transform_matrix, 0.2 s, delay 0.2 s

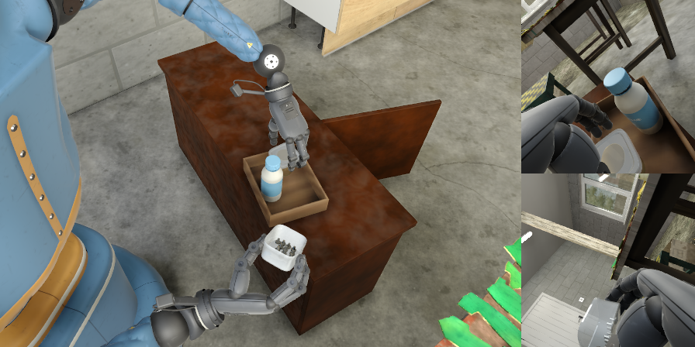R 503 148 626, 25 90 36, 96 -27 0, 52, tips 17 14 123, 27 82 125, 6 82 125, -15 76 121. L 427 491 478, 0 0 -100, -76 65 0, 74, tips 17 -1 124, 28 -92 125, 6 -92 125, -13 -40 66. Camera 563 -185 1257, -17 60 -78, 96 29 1
right matrix: -0.095 0.964 0.249 0.503 -0.342 -0.266 0.901 0.148 0.935 0.000 0.355 0.626; gripper: 0.052; thumb: 0.017 0.014 0.123; index: 0.027 0.082 0.125; middle: 0.006 0.082 0.125; ring: -0.015 0.076 0.121
left matrix: -0.646 -0.763 -0.003 0.427 -0.763 0.646 0.000 0.491 0.002 0.003 -1.000 0.478; gripper: 0.074; thumb: 0.017 -0.001 0.124; index: 0.028 -0.092 0.125; middle: 0.006 -0.092 0.125; ring: -0.013 -0.040 0.066

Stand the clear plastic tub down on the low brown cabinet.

right matrix: -0.095 0.964 0.249 0.503 -0.343 -0.266 0.901 0.148 0.935 0.001 0.356 0.626; gripper: 0.037; thumb: 0.020 0.039 0.118; index: 0.026 0.067 0.123; middle: 0.006 0.074 0.123
left matrix: -0.676 -0.735 0.052 0.432 -0.735 0.678 0.016 0.477 -0.047 -0.028 -0.998 0.547; gripper: 0.072; thumb: 0.017 -0.003 0.124; index: 0.028 -0.091 0.125; middle: 0.006 -0.091 0.125; ring: -0.013 -0.040 0.067
